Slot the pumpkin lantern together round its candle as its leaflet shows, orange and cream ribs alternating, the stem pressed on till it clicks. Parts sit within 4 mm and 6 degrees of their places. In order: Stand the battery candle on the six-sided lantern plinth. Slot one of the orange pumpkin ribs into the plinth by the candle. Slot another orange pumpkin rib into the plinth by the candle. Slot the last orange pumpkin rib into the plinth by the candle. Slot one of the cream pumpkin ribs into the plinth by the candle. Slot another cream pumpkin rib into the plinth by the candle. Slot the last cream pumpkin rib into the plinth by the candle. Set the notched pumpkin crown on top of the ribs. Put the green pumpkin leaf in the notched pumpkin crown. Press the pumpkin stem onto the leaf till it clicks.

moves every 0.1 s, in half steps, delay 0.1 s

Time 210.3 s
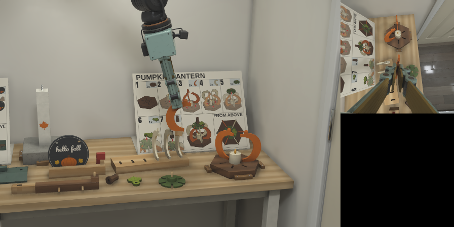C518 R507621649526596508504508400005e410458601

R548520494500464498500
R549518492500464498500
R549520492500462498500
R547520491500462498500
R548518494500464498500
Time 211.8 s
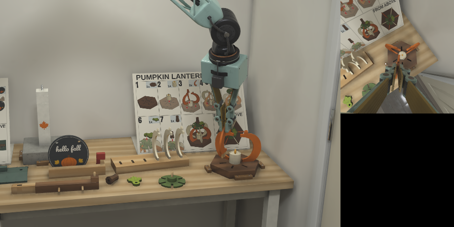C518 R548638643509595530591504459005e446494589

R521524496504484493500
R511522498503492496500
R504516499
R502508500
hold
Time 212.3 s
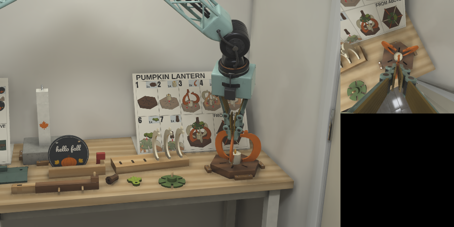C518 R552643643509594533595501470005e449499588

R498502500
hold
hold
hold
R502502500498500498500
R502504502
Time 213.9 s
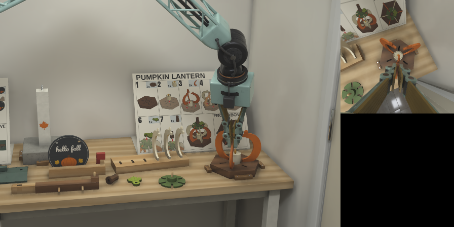C518 R552650643510594533595500469005e451502589

R500502500
hold
R500502500500498500515
hold
R500502500500500500500
hold
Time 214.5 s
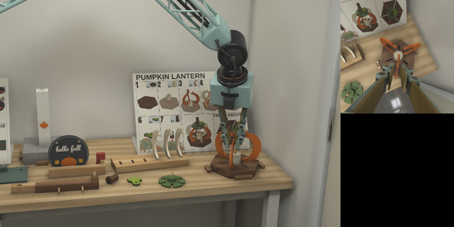C518 R552650643510594533595500470021e451502589

hold
hold
R499486496
R493472492500498500500
R473460503500490498500
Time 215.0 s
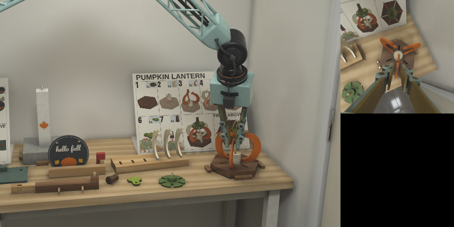C518 R552649642511594533595500470021e451501588

R451458518500480498500
R433466535498472498500
R425476546498466498500
R418484552500464500500
R418486552502464502500
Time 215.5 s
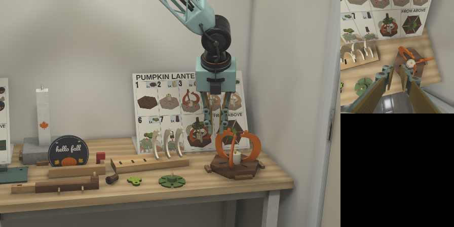C518 R536640650507593535600496493021e443489590

R422490551501462506500
R426492552500464508500
R431496547500468508500
R441500539501472506500
R459508528501480506500
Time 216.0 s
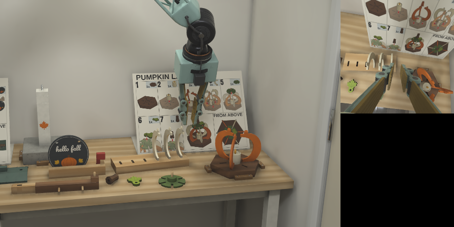C518 R516637663494593535597498524021e436484598

R476512519503488505500
R489510512
hold
hold
R500500498500500502500
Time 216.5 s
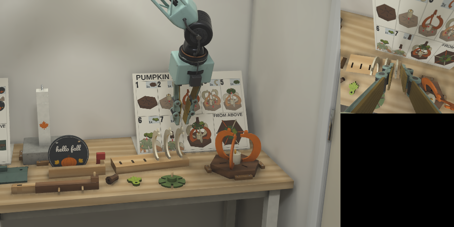C518 R511639667489593535595499531021e436485601

hold
hold
R499508506
R498520510
R495534515
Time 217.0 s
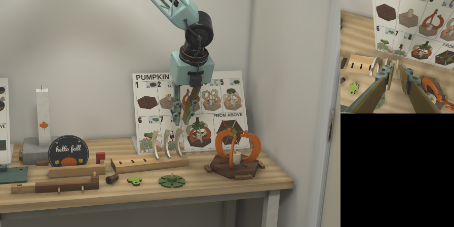C518 R511640667488593535595500531021e437486601

R495540515
R495538515
R498532512
R498522508
R499516506
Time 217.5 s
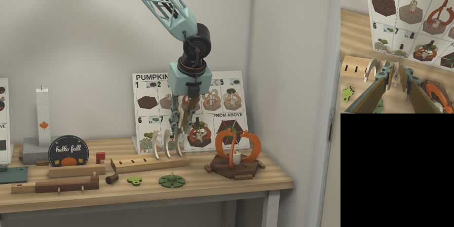C518 R510650671488593535595500531021e439492605

R497508504
hold
hold
R500500500500500500479
hold
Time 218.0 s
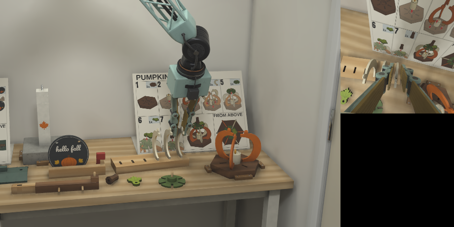C518 R509651671489593535595500531021e439493606

hold
hold
hold
hold
R500486500
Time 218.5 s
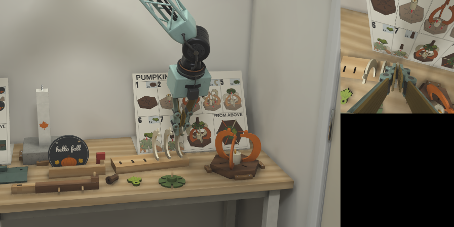C518 R509651671489593535595500531005e439493606

R502468500
R518444500500506500500
R539432500500514500500
R559424500500520500500
R571428501500524498500
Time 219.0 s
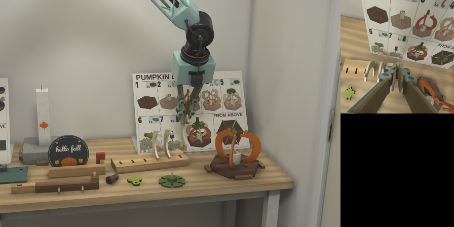C518 R515638671491593536597500524005e437488604

R580430500501528496500
R580430498501530494500
R582430499503530495500
R584436501503530496500
R591450503500532500500
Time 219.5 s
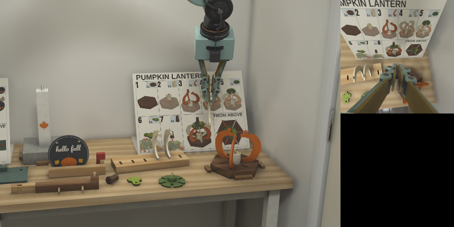C518 R537619671502593537600498498005e437486600

R596474502500532500500
R587522502502528500500
R571564501504524499500
R551594502505518495500
R528600502503512495500
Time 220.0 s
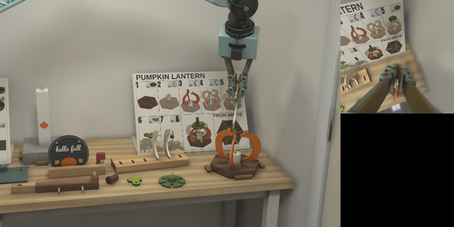C518 R559625672508593535596502473005e449506602

R512592501
R504580499
R500558498
R500538500
R500518500
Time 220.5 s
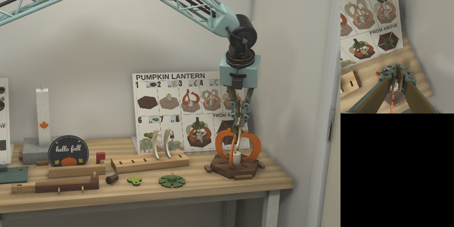C518 R561643671511593535595501470005e452514603

R498508502
R498504502
R500504500
hold
hold
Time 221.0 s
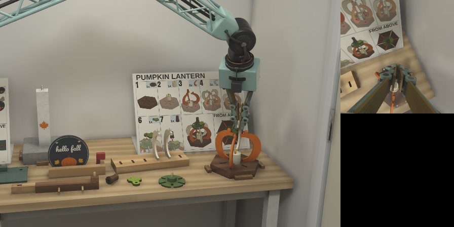C518 R561645672511593535595500470005e452515603

hold
R500502502500502498500
R500504502
R500506500
R500510500
R500514500
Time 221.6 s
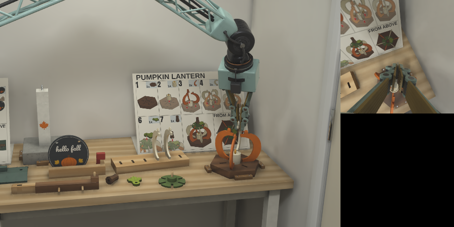C518 R561646672512593535595499469005e452515603

R500516500
R500516500
R500518500
R500518500
R500516500
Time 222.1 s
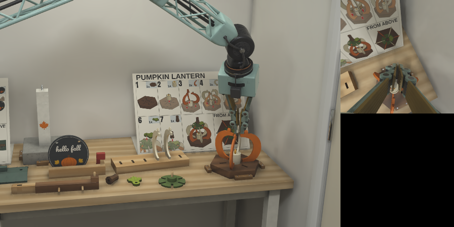C518 R561650672512593535595499469005e453517604

R500508500
hold
hold
R500504500500500500515
hold
hold
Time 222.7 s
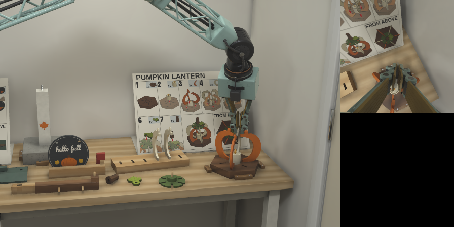C518 R561652672512593535595500469012e454519604

hold
hold
R500498500
hold
hold
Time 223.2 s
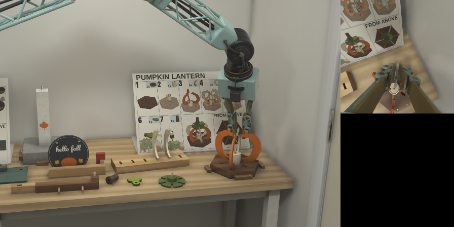C518 R561652672512593535595500469021e454519604

R499486496
R496468489
R490442478
R483426472500498500500
R470416467498494500500
